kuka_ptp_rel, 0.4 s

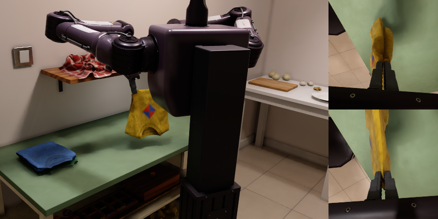R joints 112 32 -108 107 -71 11 75, 481 -83 1071, 10 11 -99, 99 1 10, 5. L joints 105 37 -101 108 -69 9 74, 479 61 1070, 10 -24 -96, 99 3 10, 3. Torso joints 809. Base. Camera -898 534 1492, 86 -39 -33, -40 -91 4

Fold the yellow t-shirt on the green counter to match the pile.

R: PTP_REL {A1 -0.06, A2 -0.37, A3 0.00, A4 -0.33, A5 -0.02, A6 0.06, A7 0.03}
R: GRIP(4.7)
L: PTP_REL {A1 -0.05, A2 0.22, A3 -0.07, A4 -0.10, A5 0.08, A6 0.07, A7 -0.29}
L: GRIP(0.0)
SET_base({forward 8.0, left -84.6, turn_left -7.56})
